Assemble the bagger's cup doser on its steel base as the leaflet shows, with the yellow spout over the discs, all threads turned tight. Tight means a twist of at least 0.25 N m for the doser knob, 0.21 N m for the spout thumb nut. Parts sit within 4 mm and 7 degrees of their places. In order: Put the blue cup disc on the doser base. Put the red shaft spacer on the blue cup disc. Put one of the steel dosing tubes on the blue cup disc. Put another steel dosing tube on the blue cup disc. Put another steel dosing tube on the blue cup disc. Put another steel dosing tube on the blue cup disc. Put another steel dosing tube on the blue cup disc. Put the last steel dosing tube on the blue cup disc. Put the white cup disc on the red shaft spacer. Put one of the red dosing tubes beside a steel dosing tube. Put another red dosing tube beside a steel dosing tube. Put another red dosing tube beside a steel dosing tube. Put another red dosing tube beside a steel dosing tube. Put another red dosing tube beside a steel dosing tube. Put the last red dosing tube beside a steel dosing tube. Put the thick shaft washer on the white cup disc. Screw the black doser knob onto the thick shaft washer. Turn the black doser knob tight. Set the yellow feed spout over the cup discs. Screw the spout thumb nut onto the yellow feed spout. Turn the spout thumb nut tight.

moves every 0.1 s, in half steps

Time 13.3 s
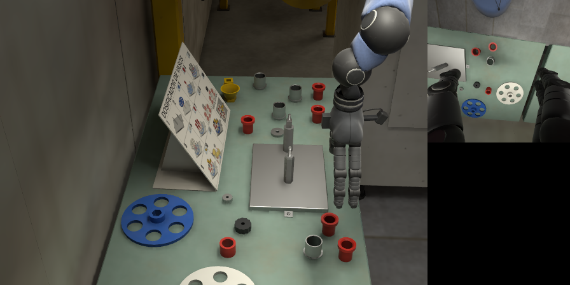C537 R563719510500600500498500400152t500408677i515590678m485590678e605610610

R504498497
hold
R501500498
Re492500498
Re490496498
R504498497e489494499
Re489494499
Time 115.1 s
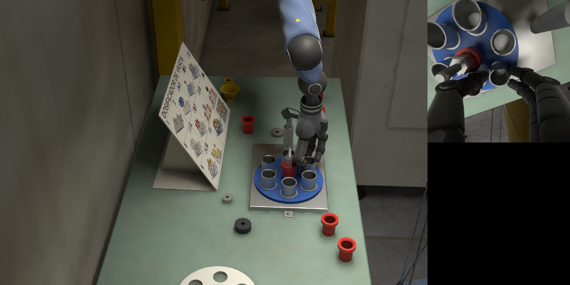C537 R559779597501600500554499584040t500468676i515531678m485530678e546648693

R502470496499496502500i500502500m500502500
R502454496t500499500m500502500e504464506
R504442497t500498500
R503440499t500498501
R503450499m500501500
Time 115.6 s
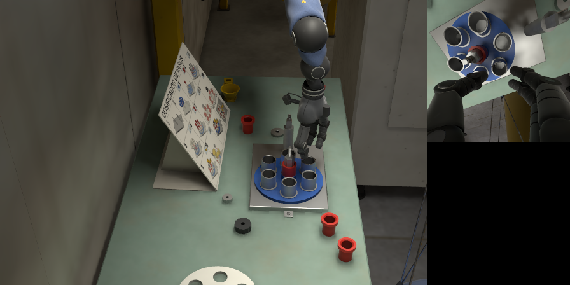C537 R559766597500600500552500585044t500466676i515533678m485532678e547639695

R501472498
hold
R501498498
hold
B500501499
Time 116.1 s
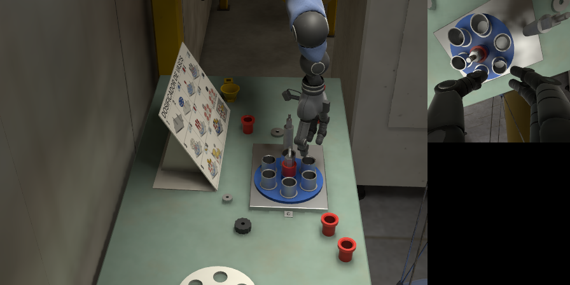C537 R559764597501600500552500585045t500465677i515533678m485533678e548636695

B499508494
B496522485
B494537476
B493547469
B493553465
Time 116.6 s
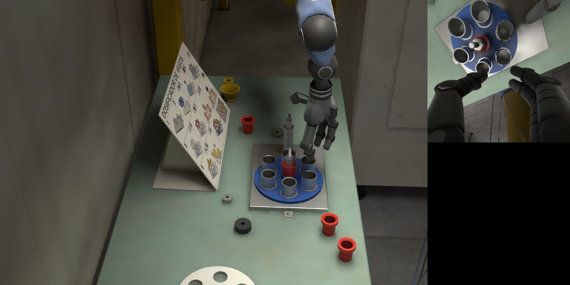C537 R564764589501600500559500581045t500465677i515533678m485533678e558636689

B492554465
B493548468
B494538474
B496524484
hold
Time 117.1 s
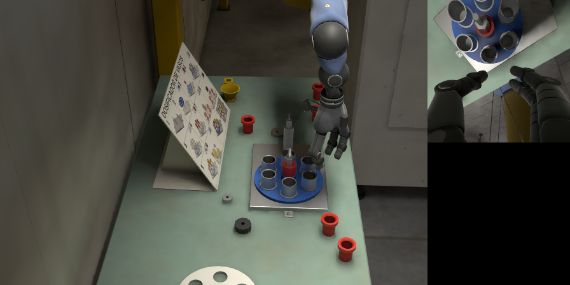C537 R569764581501600500566500575045t500465677i515533678m485533678e575636681

hold
hold
hold
hold
hold
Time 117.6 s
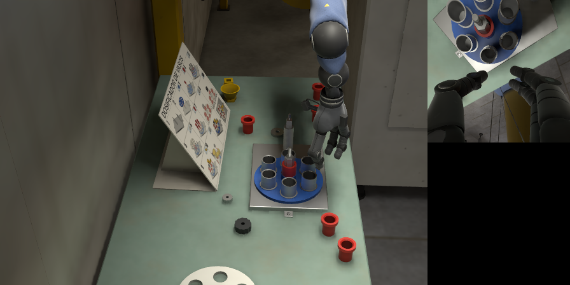C537 R569764581501600500566500575045t500465677i515533678m485533678e574636680

hold
hold
R490500484t500499500i500502500m500502500
R475500464t500497500i500503500m500503500
R457502442i500503500
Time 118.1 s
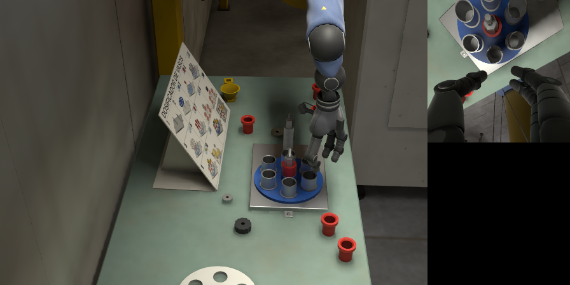C537 R565764577501600500566500575048t500464677i515535678m485535678e572637677

R445504425
R440506416e453506425
R438508416
R435506417
R437506417
